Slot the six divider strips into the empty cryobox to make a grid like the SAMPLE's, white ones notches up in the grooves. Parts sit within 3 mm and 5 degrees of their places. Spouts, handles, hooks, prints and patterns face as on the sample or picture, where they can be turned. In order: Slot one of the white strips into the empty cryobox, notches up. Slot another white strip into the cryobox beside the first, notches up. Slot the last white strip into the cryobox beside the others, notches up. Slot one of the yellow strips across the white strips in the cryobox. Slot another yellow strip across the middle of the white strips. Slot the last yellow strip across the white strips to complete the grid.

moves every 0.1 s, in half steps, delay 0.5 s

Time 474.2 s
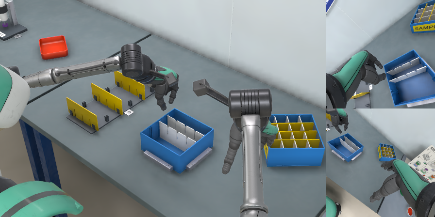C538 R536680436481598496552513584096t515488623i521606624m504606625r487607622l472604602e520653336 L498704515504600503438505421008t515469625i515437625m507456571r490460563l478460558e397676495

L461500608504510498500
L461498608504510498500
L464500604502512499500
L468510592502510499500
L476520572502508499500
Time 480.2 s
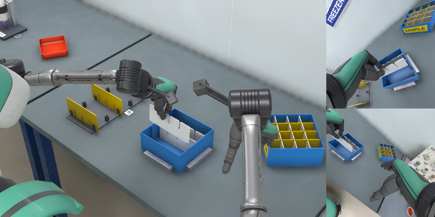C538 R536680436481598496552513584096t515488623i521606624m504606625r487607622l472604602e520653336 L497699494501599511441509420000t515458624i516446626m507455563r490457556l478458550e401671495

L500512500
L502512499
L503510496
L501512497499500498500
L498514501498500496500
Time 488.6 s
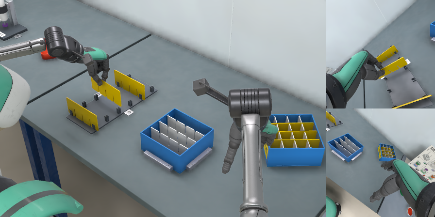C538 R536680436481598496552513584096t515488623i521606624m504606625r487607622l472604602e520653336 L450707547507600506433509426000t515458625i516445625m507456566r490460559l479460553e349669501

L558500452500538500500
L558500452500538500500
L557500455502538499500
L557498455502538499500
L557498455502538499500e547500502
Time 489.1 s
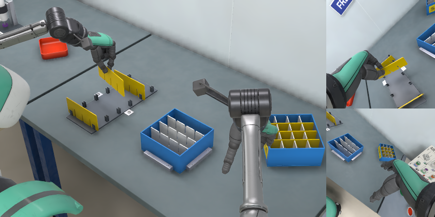C538 R536680436481598496552513584096t515488623i521606624m504606625r487607622l472604602e520653336 L457695541506600506421508439000t515458625i516445625m507456563r490459557l478459552e354666503

L559498454502536499500e548498501
L558500452501536502500
L556500453501538502500
L557500455502538499500
L557500455502538499500
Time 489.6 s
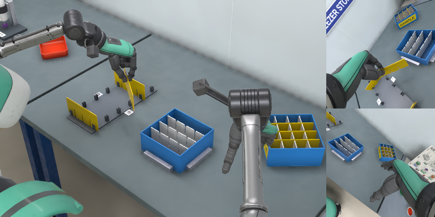C538 R536680436481598496552513584096t515488623i521606624m504606625r487607622l472604602e520653336 L472695529508600504405509470000t515458625i517445626m507455562r490458556l478458551e365669503

L556500453502536499500
L556498453502536499500
L556498453500538500500
L559498454502538499500
L559500454501536497500
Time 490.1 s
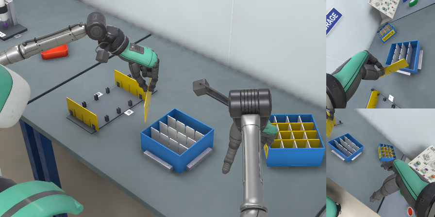C538 R536680436481598496552513584096t515488623i521606624m504606625r487607622l472604602e520653336 L487695516508600503400508503000t515458625i517445626m507455562r490458556l478458551e379669502

L556500456501536497500
L547502461502532499500
L539506467502526499500
L525512479502516499500
L513520491500508500500
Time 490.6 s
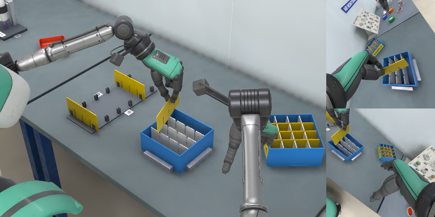C538 R536680436482598496552513584096t515488623i521606624m504606625r487607622l472604602e520653336 L502694504509600501407508537000t515458625i517445626m507455562r490458556l478458551e397668497

L504520498
L500512500
L498506501
hold
hold
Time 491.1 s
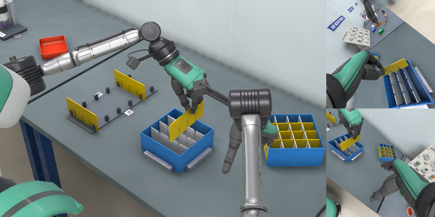C538 R536680436481598496552513584096t515488623i521606624m504606625r487607622l472604602e520653336 L514696494511599499420509559000t515458625i517445626m507455562r490458556l478458551e413665489

Lt502492497r500499500
hold
L496502502502498499500
L494506506
L493506504
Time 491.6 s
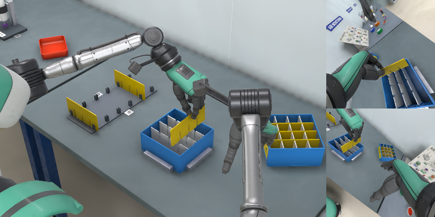C538 R536680436481598496552513584096t515488623i521606624m504606625r487607622l472604602e520653336 L514699494511599499420509560000t515458625i517445626m507455562r490458556l478458551e413666488

L496506502
L500510500
L500512500
L498512496e494500506
L495512496e492502507
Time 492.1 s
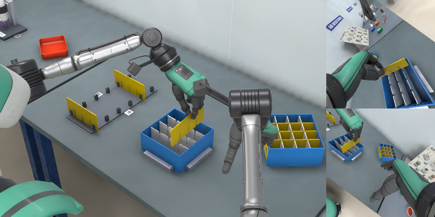C538 R536680436481598496552513584096t515488623i521606624m504606625r487607622l472604602e520653336 L514700495511599500420509559000t516458624i517445625m507455562r490457556l478458551e412667488

L496512497499500503500
L500512500497500504500
L504514503496500505500
L505512504494500506500
L504508503494500506500
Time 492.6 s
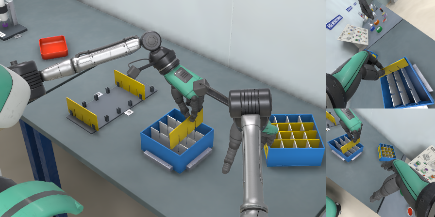C538 R536680436481598496552513584096t515488623i521606624m504606625r487607622l472604602e520653336 L513702495511599499420509559000t516458624i517445625m507455562r490457556l478458551e411668489

L501504502
L500502500
hold
hold
hold
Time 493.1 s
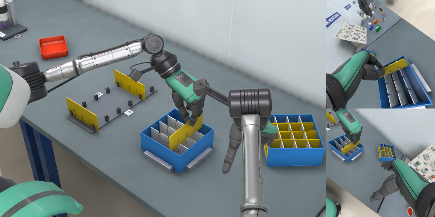C538 R536680436481598496552513584096t515488623i521606624m504606625r487607622l472604602e520653336 L514706495508600497420508559000t516458624i517445625m507455562r490457556l478458551e414668487

L500508500498500501500
L500518500
L499524498500502500500
L500526500
L500530500
L499532498
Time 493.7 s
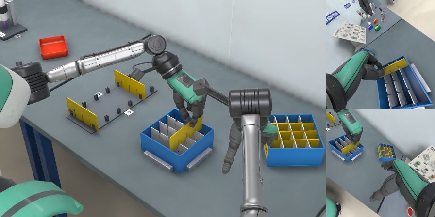C538 R536680436481598496552513584096t515488623i521606624m504606625r487607622l472604602e520653336 L514707495506600495419508559000t516458624i517445625m507455562r490457556l478458551e415667486

L500528500
L498520501
L500512500
L500506500
hold
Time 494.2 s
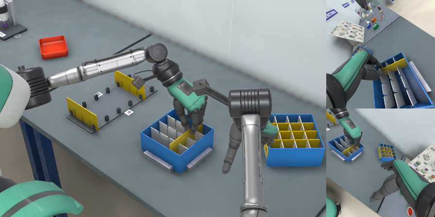C538 R536680436481598496552513584096t515488623i521606624m504606625r487607622l472604602e520653336 L514714495506600495420508559000t516458624i517445625m507455562r490457556l478458551e416670484

hold
hold
Lt501496499i500504499
L498500501t500501500i500501500
L498498501i500499500
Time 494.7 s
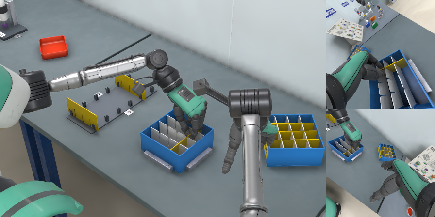C538 R536680436481598496552513584096t515488623i521606624m504606625r487607622l472604602e520653336 L514718495506600495420508559000t516458624i517445625m507455562r490457556l478458551e417671483

Lt500502500i500498500
L500498500t500502500i500498500
L500494500t500503500i500497500
L499482498t500509500i499493500m500501504r500501502l501502502
L500468500i499495500r500502506l501503503
L497448504500498500500m500501508r500500505l500501504
L491436509500494500500i499499500m500500505r500501503l500501503
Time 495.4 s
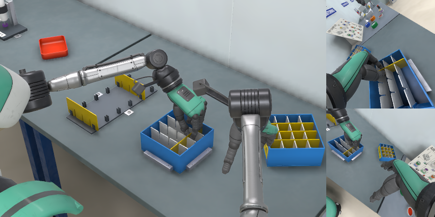C538 R536680436481598496552513584096t515488623i521606624m504606625r487607622l472604602e520653336 L514718495506600495420508559000t515460624i517443626m507455562r490457556l478458551e416672484

L479448525500484500500m500500504r500500502
L468472542500474500500m500500502r500500502l500500502e449500539
L460492556499466498500m500500502r500500502l501500502
L456498561499464498500m499500502r500500502
L454500562498462501500m499500502r500500502l501500502
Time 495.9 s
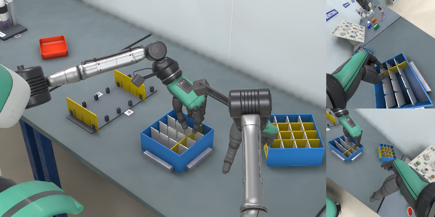C538 R536680436481598496552513584096t515488623i521606624m504606625r487607622l472604602e520653336 L513710496506600495419508558006t515468624i516438626m507456569r490459561l478461555e416669485

L456500561500462500500r500500502
L456500561500462500500m500500502l500500502
L454500562500462500500r500501501
L454498562500462500500e448494517
L456500561500462500500
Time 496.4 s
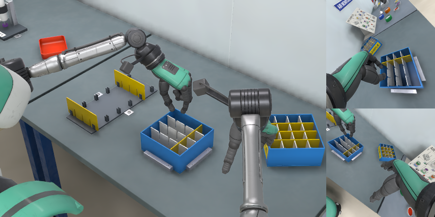C538 R536680436481598496552513584096t515488623i521606624m504606625r487607622l472604602e520653336 L505704509508600497407508535007t515469624i515437626m506456572r490459564l479461557e403670494

L457498562500462500500
L456500561500462500500
L457498562502462499500
L456500561502462499500
L454500562500462500500
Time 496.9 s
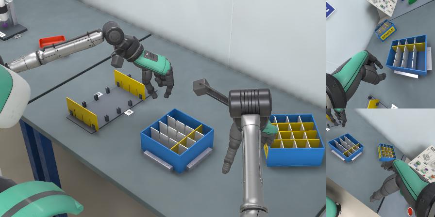C538 R536680436481598496552513584096t515488623i521606624m504606625r487607622l472604602e520653336 L493705525508600499400508501007t515469624i515437626m506456575r490460566l479461560e388671500

L456498561500462500500
L457498562500462500500
L456498561501462502500e482488505
L456498561501462502500e484486504
L457500560500464500500
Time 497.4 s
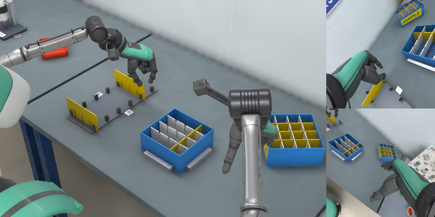C538 R536680436481598496552513584096t515488623i521606624m504606625r487607622l472604602e520653336 L482705541508600502406509467007t515469624i515437626m506456575r490460566l479461560e378670502

L463510550500470500500
L474522535500478500500
L485528519501486502500
L495528507
L500522500
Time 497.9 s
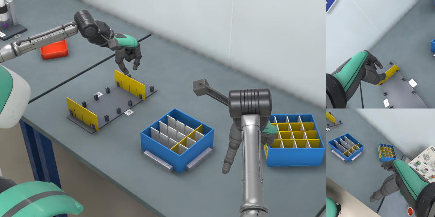C538 R536680436481598496552513584096t515488623i521606624m504606625r487607622l472604602e520653336 L471705558507600504423508437007t515469624i515437626m506456575r490460566l479461560e373668503

L500512500
L500504500
hold
hold
hold
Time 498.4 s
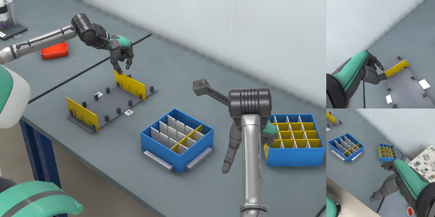C538 R536680436481598496552513584096t515488623i521606624m504606625r487607622l472604602e520653336 L466711565505600505432508427007t515469624i515437626m506456575r490460566l479461560e372670503

L501512502t500495500i501506500
L502524504
L501530502t500495500i501507500
L500526500t500495500i501507500
L500516500t499495500i500506500
L500506500t499495500i500505499
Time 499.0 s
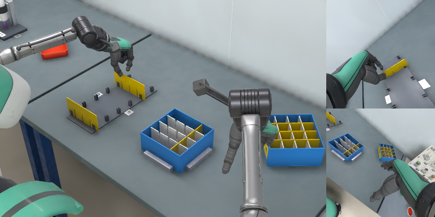C538 R536680436481598496552513584096t515488623i521606624m504606625r487607622l472604602e520653336 L466712565505600505432508427007t515469624i515437626m506456575r490460566l479461560e373670503

Lt500498500
Lt501496498i501507498m500500499r500500499l500500499
Lt501491496i502511496m500500497r500500497l501500497
hold
Lt501490497m500500497r500500497l501499497
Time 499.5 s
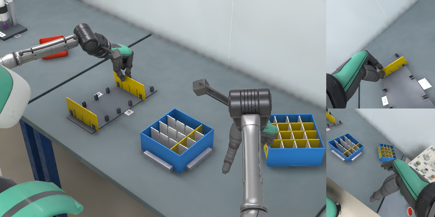C538 R536680436481598496552513584096t515488623i521606624m504606625r487607622l472604602e520653336 L467718565505600505432508427000t515461625i516447626m506456575r490460566l479461560e373672502

L500496500t501491497m500500497r500500497l501499497
L500486500m500500497
L502470499m500500497r500500497l500500498
L499444498
L499424498m500500497r500499497l500500498
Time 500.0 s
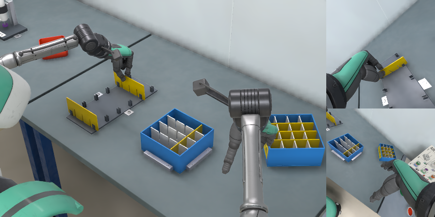C538 R536680436481598496552513584096t515488623i521606624m504606625r487607622l472604602e520653336 L467718565505600505432508427000t515461624i517448626m506456572r490460563l479461557e373672502

L503412496500502500500e501462506
L506416490500506500500m500500497r500499498l500499498
L514440476500516500500
L525470462500526500500m500499497r499499498
L534488450500532500500
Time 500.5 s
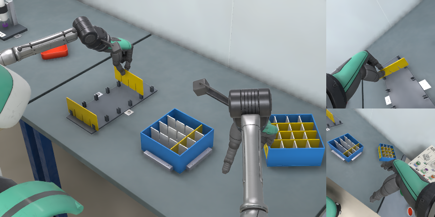C538 R536680436481598496552513584096t515488623i521606624m504606625r487607622l472604602e520653336 L467710565506600506432508427000t515460624i517448626m506456568r490460559l479460554e373671503

L537496446501536502500r500499499l500499499
L537500443503538501500
L538500440502538499500
L538500440500538500500
L537498443500538500500
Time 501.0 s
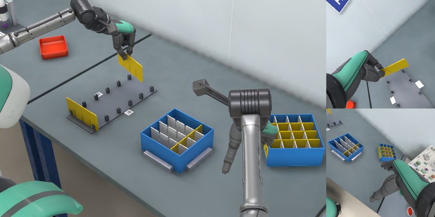C538 R536680436481598496552513584096t515488623i521606624m504606625r487607622l472604602e520653336 L470695559506600505423508437000t515460624i517448626m506456564r490458557l478459552e374664504

L537500443501536502500
L537500443503536501500
L537498443502538499500e525498496
L536498444500538500500
L537498443500538500500
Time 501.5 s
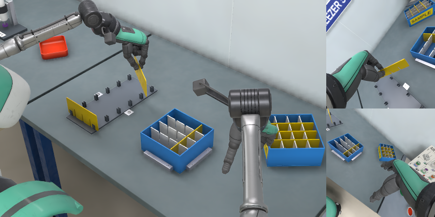C538 R536680436481598496552513584096t515488623i521606624m504606625r487607622l472604602e520653336 L480695544507600504406508466000t515460624i517448626m506455563r490458556l478458551e377666503

L537500443500536500500
L537500443502536499500
L537500443502538499500
L537500443500538500500
L537498443500536500500
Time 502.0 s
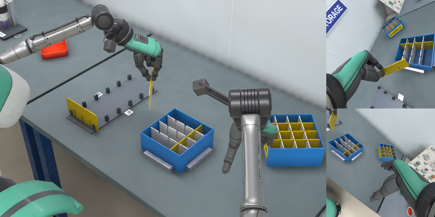C538 R536680436481598496552513584096t515488623i521606624m504606625r487607622l472604602e520653336 L490695529508600503400508499000t515460624i517448626m506455563r490458556l478458551e383666502

L537498443502536499500
L536500444502536499500
L532502450502532499500
L525506459499526498500
L516514475500518500500
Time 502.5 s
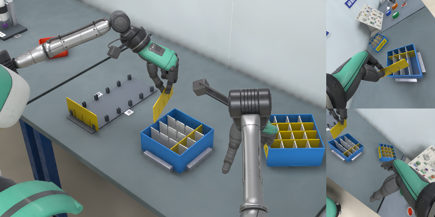C538 R536680436481598496552513584096t515488623i521606624m504606625r487607622l472604602e520653336 L499695514510600501406509533000t515460624i517448626m506455563r490458556l478458551e394667499

L507520487500508500500
L503518496
L500512500
L500506500500500500500
hold
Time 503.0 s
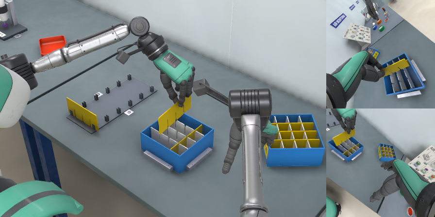C538 R536680436481598496552513584096t515488623i521606624m504606625r487607622l472604602e520653336 L507696501511599499419509558000t515460624i517448626m506455563r490458556l478458551e406666493

hold
hold
L498508501501502497500
L498516501
L498518501
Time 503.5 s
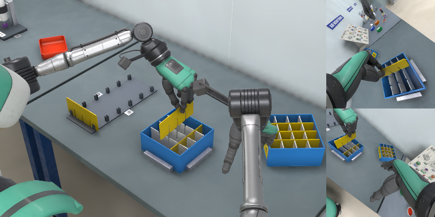C538 R536680436481598496552513584096t515488623i521606624m504606625r487607622l472604602e520653336 L508699500510599499420509559000t515460624i517448626m506455563r490458556l478458551e408668491

L500514500499500498500e495502503
L499512498
L496510497
L496512497498500501500
L500514500497500504500
L504514503496500505500
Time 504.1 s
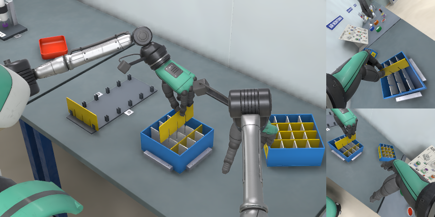C538 R536680436481598496552513584096t515488623i521606624m504606625r487607622l472604602e520653336 L508702500512599499421510560000t515460624i517448626m506455563r490458556l478458551e407669491

L504512503494500506500
L502508504494500506500t502491497i501509497r499499500
L501504502
L501502502498500501500
L500500500
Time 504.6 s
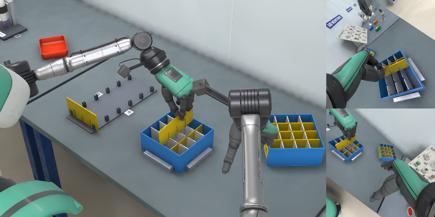C538 R536680436481598496552513584096t515488623i521606624m504606625r487607622l472604602e520653336 L508706500511599498421510560000t515460624i517448626m506455563r490458556l478458551e407670492

hold
hold
L500508500
L500516500500502500500
L500524500
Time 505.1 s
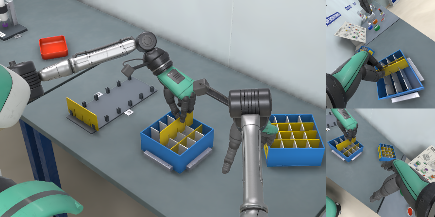C538 R536680436481598496552513584096t515488623i521606624m504606625r487607622l472604602e520653336 L508708501508600494420510560000t515460624i517448626m506455563r490457556l478458551e410669489

L499524498
L499530498
L500532500
L500528500
L499518498
L499510498
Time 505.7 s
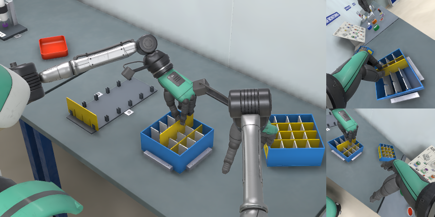C538 R536680436481598496552513584096t515488623i521606624m504606625r487607622l472604602e520653336 L508710501508600494421510560000t515460624i517448626m506455563r490457556l478458551e411670489

L498506501
hold
hold
hold
Lt501495499i501505499
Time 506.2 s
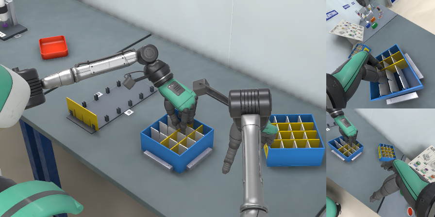C538 R536680436481598496552513584096t515488623i521606624m504606625r487607622l472604602e520653336 L508717500508600494421510560000t515460624i517448626m506455563r490457556l478458551e411673487

L499500498t500501500i500501500
L499498498i500499500
L500498500t500501500i499498500
L500496500t501501500i500497500
L500494500t500502500i499495501
L500482500t501508499i498483500m500501504r500502503l500501503
L498468501t501509500i498480500m500501506r501503504
